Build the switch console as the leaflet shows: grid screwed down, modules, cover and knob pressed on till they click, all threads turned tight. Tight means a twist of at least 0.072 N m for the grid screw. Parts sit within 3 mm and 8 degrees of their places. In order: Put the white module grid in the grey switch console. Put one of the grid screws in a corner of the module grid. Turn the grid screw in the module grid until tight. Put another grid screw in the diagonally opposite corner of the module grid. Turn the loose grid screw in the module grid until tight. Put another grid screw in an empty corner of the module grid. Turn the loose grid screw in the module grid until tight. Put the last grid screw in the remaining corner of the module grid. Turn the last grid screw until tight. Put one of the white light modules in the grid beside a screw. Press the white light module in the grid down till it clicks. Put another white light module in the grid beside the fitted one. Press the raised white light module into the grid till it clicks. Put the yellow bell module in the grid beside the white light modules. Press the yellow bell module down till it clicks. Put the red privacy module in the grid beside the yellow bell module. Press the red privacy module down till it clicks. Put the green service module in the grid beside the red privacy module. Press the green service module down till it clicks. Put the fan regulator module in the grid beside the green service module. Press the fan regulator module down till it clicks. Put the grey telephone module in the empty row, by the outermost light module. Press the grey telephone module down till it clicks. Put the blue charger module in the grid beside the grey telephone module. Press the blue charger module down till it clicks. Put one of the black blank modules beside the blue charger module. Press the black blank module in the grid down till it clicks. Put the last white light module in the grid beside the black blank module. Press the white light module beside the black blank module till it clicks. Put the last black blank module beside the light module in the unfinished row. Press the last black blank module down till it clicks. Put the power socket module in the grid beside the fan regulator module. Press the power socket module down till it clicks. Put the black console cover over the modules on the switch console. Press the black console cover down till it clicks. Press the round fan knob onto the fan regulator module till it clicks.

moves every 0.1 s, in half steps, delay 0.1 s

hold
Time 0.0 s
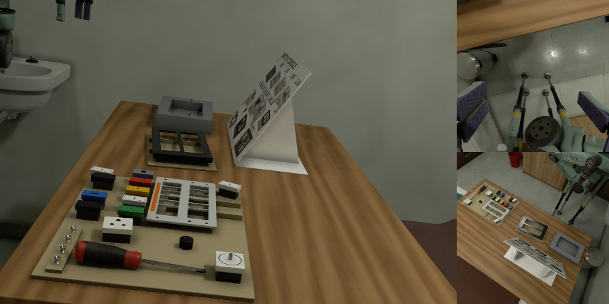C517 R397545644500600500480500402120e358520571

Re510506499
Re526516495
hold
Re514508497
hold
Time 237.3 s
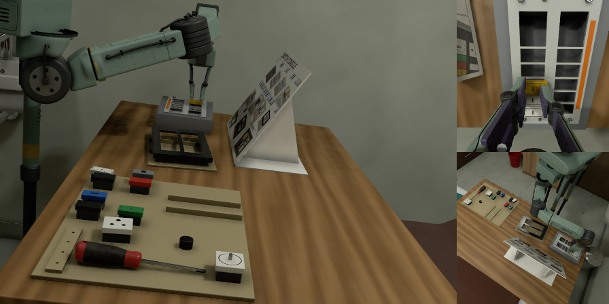C517 R487593695500600500400500498020e481541605

R500506500
R500512500
R500518500
R500520500
R500520500
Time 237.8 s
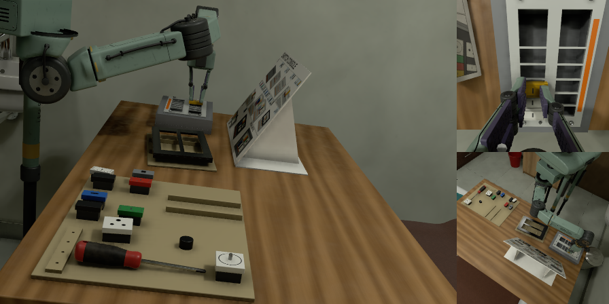C517 R487596695500600500400500498020e482542605

R502524499
R502524499
hold
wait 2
R500496500
R501476496500500500538
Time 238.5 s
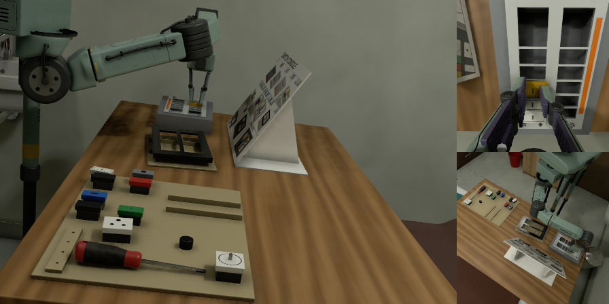C517 R487597695500600500400500498020e482542605

R500450475
R496436446
R495452411
R494474386
R494488367
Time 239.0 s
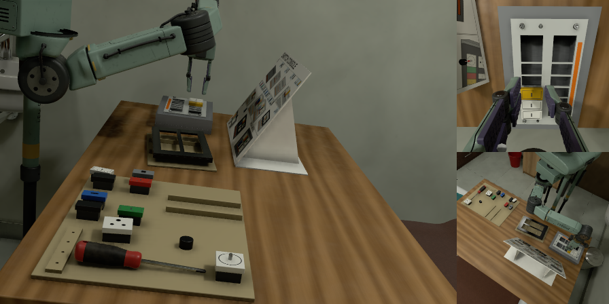C517 R486586681501600501400501498044e484535587

R490496368e514510375
R488502367e512530375
R490502366e502528377
R490500366
R488500367
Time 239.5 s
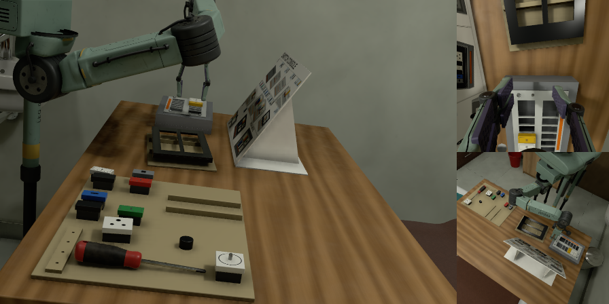C517 R484585646501600501400501498058e484539553

R489502369e457504375
R488502367e444504375
R487500363e437516378
R486500367e433528386
R485500365e418528384
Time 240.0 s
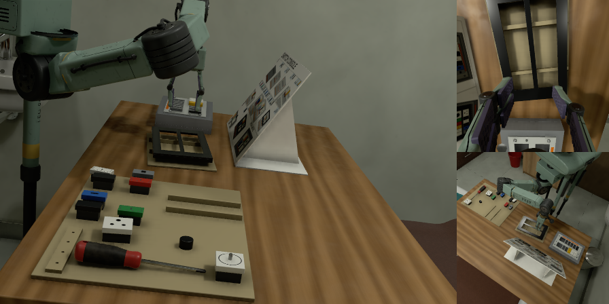C517 R480585612501600501400501498058e470543520

R486500367e395506392
R484500368496500501500e379496400
R483500366e363490410
R484500368e358496424
R482500369e356502438
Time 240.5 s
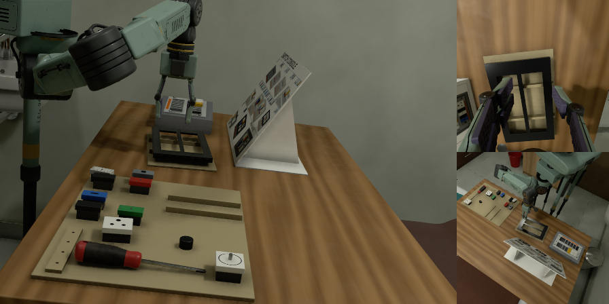C517 R476585577501600500400501498058e437544494

R482500369e353498455
R482500367e354500468
R480504369e363502484
R482508373e376498496
R483518383e393500503
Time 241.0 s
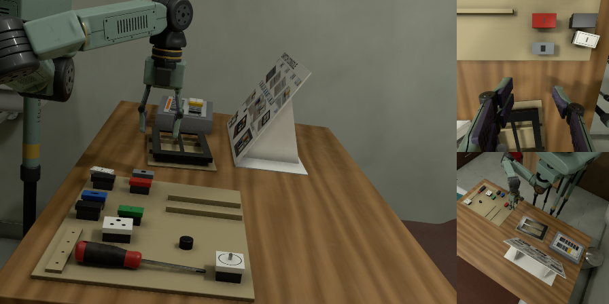C517 R471585542500600501400501498058e400545486

R486530399e422518501
R489542425e449530499
R494546453e465514502
R499540477e479494505
R499528492498500501500e489486506
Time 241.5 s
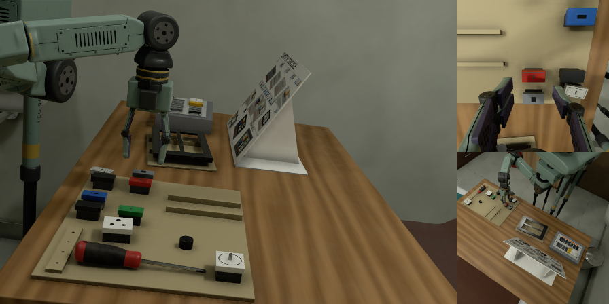C517 R468595522500600500400500498058e386548487

R499516498e495490504
hold
R500500500
hold
hold
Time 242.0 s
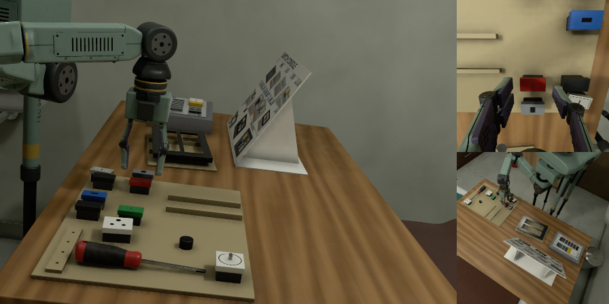C517 R468597522500600500400500497058e385547487

R500508500
R500518500
R500524500
R500522500
R500518500
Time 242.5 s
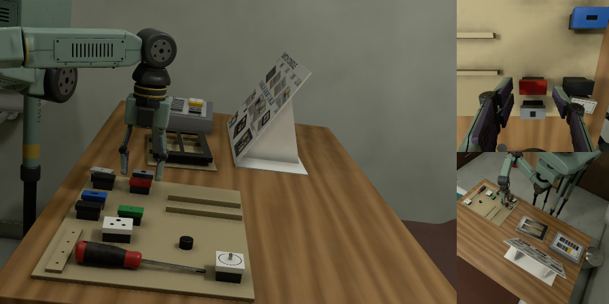C517 R468602522500600500400500497058e385549487

R500514500
R500510500
R500504500
hold
R500498500500500500475
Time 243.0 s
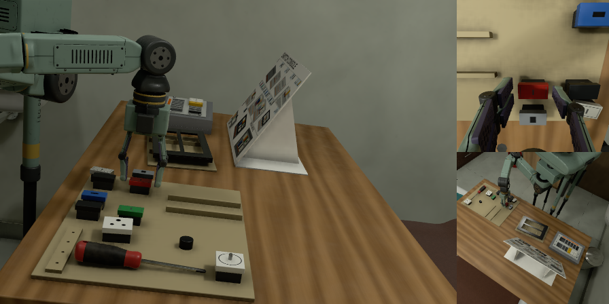C517 R468604522500600500400500498058e385550487

hold
hold
hold
hold
hold
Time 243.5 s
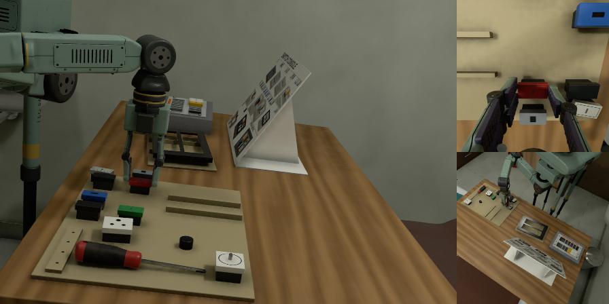C517 R468604522500600500400500498045e385550487

hold
hold
hold
hold
R500482500
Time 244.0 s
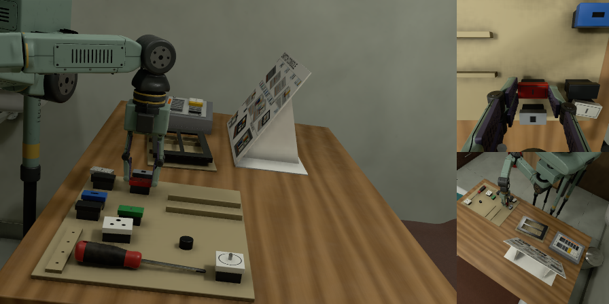C517 R468604522500600500400500498044e385550487

R501460502
R501434510
R504418524
R510422560
R518440595
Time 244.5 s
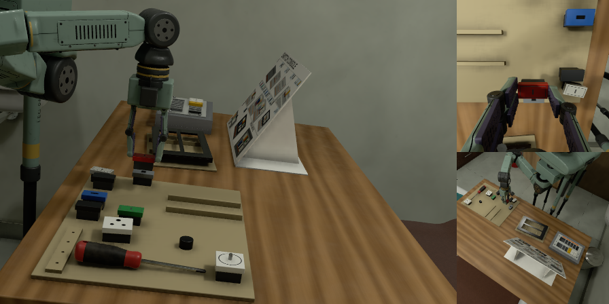C517 R469587528500600500400500498044e389541489

R520464618
R520482624e596468509
R520492631e618486510
R520500633e636500514
R519502629e642506525
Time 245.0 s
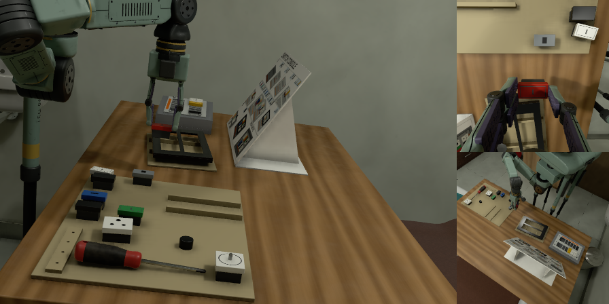C517 R474582560500600499400500498044e416532492

R518500633e649508540
R518500631e638498558
R517500629e637504573
R516500632e633508585
R515502630e621510594
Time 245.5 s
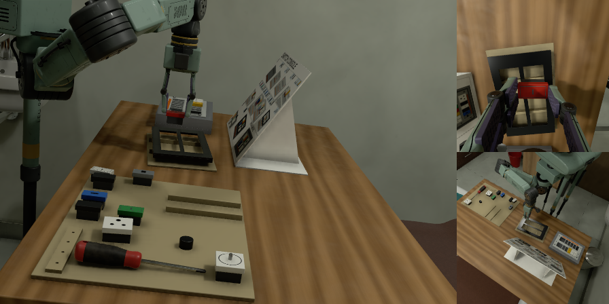C517 R479582595499600499400499497044e454533509

R515502628e605506603
R515500628e595510611
R513500629e578502615
R514500633e572510623
R513500631e560516625
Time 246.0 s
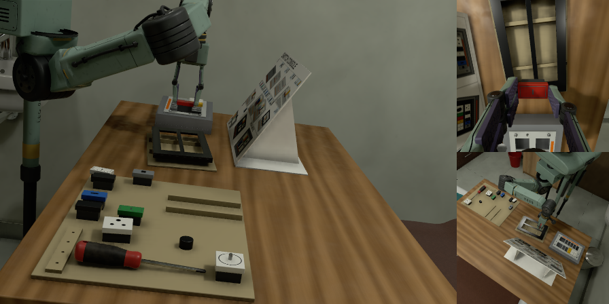C517 R483581628499600499400499498044e478534540

R513502631e546510626
R513502629e528498624
R511500631e515496624
R511502630503500497500e506500623
R510504628
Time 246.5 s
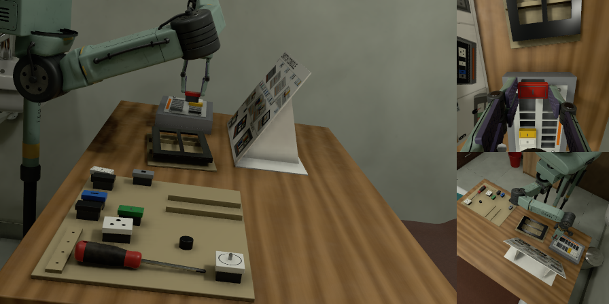C517 R485582663499600499400499498044e485535574

R510508615
R507514601
R506522580
R506528559
R507530533
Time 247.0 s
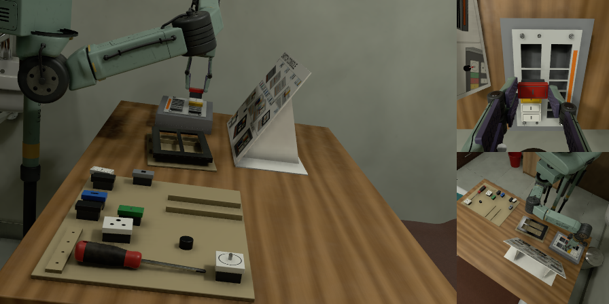C517 R487586687500600499400500497044e483538598

R504526511
hold
R502504499
hold
hold
hold
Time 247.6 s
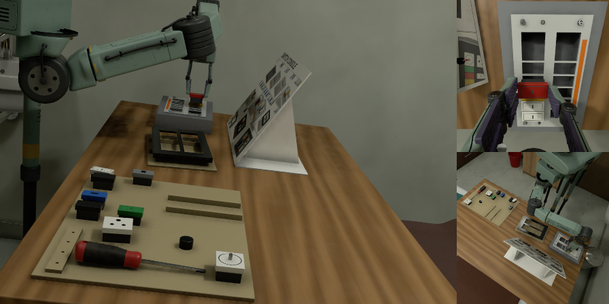C517 R487589689500600500400500498044e483540599

R500510500
R500518500
R500520500
R500516500
R500514500
R500514500
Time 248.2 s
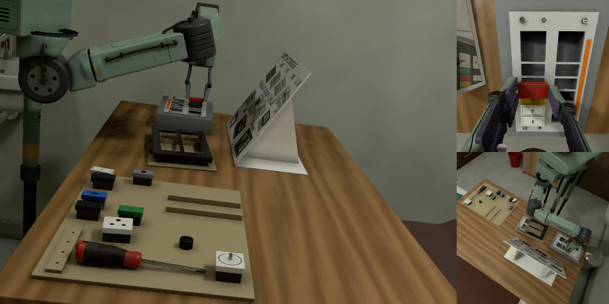C517 R487593689500600500400500498044e484542599

R500514500
R500514500
R500512500
hold
hold
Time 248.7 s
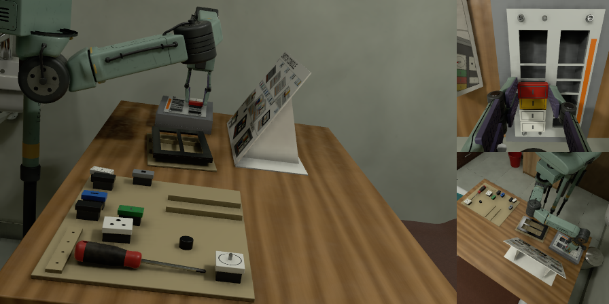C517 R487596689500600500400500498044e484543599

hold
R500502500500500500510
R500502500500500500507
hold
hold
R500496500
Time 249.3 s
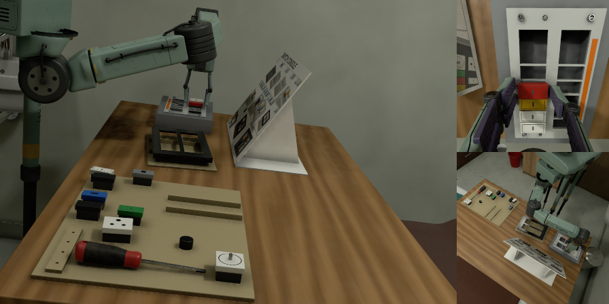C517 R487596689500600500400500498051e484543599

R500488500
R500484500
R500488500
R500494500
hold
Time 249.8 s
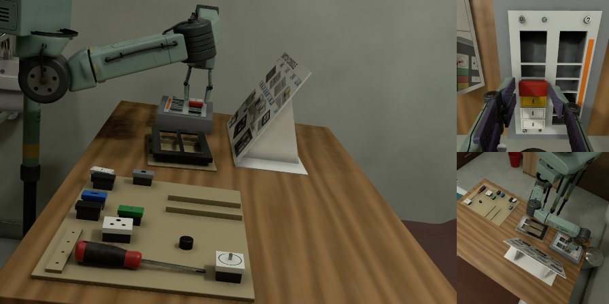C517 R487594689500600500400500498051e484542599

R500498500
R500500500500500500469
R500500500
hold
hold
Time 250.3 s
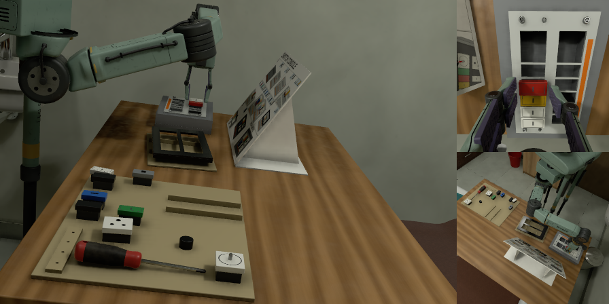C517 R487594689500600500400500498041e484542599

hold
hold
hold
hold
R500504500
R500512500
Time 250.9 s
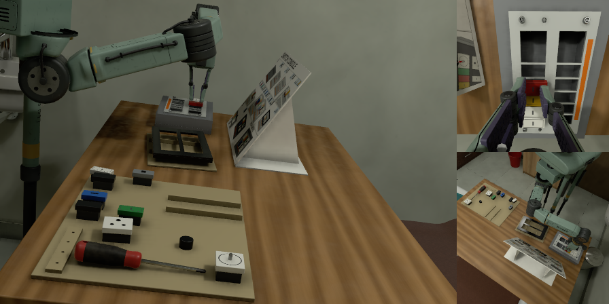C517 R487594689500600500400500498020e484542599

R500518500
R500520500
R500520500
R500524500
R500524500
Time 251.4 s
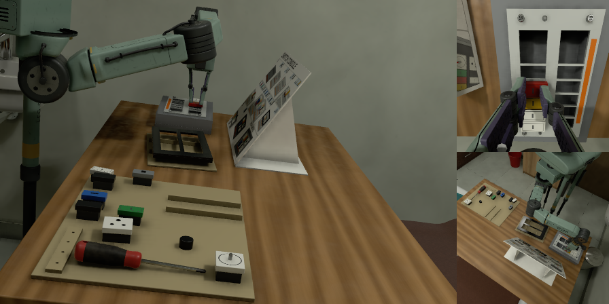C517 R487596689501600500400501498020e484543598

hold
hold
hold
R500498500
R501478496500500500538
R499452479500500500500
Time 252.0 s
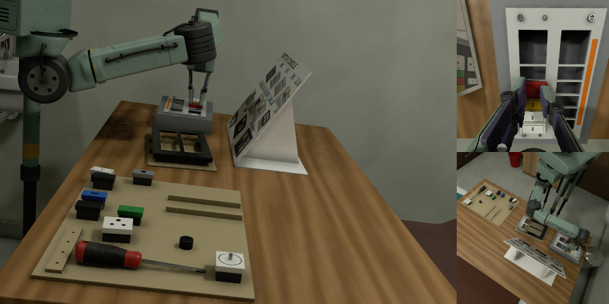C517 R487595688500600500400500498020e484542598

R495438455
R494452420
R491472389
R491488374
R489494370
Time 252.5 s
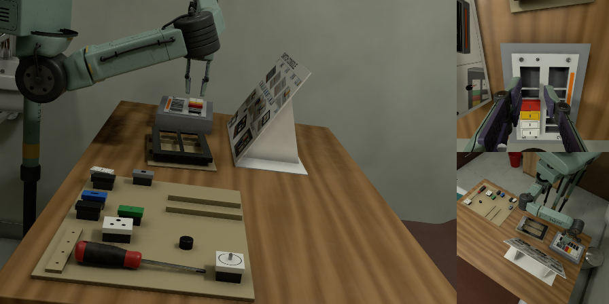C517 R485585667501600501400501498041e486536577

R489498370
R489500370
R489502370
R488502373
R488500373e463524381
